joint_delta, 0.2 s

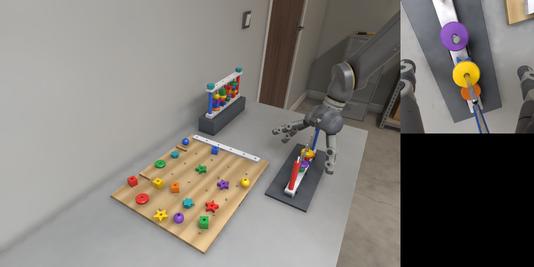R joints 51 35 12 115 5 32 -38, 482 -287 76, 20 13 -97, 90 -42 13, 152, tips 0 -92 177, 30 124 157, 0 90 178, -30 124 158. Torso joints 779. Base. Camera 469 536 595, 40 -76 -52, -88 -47 1

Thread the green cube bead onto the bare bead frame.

R501485500503497513499488t500511500i500501499m500488500r500501499 B500500500
